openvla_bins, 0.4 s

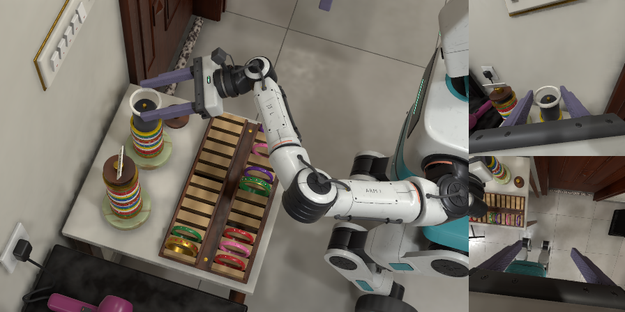R 216 -377 1484, -6 46 89, 33 -83 45, 128. L -191 -122 1507, -95 19 24, -7 -90 44, 70. Base. Camera 1531, 6 -46 -89

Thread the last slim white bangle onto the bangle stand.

128 128 128 128 128 128 255 126 129 130 125 127 133 121 128 128 128
